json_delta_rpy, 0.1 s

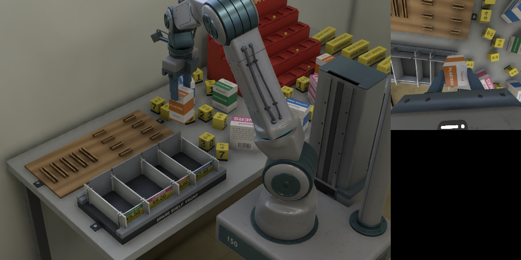R -18 -451 210, 0 -1 -100, -98 -20 0, 49. Base. Camera 965 611 1115, -57 -58 -58, -72 70 0

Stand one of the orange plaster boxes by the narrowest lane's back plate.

{"arm": {"position": {"x": 14.4, "y": 5.0, "z": 2.3}, "rotation": {"roll": 0.2, "pitch": 0.2, "yaw": 8.3}, "grip": 0.42}}
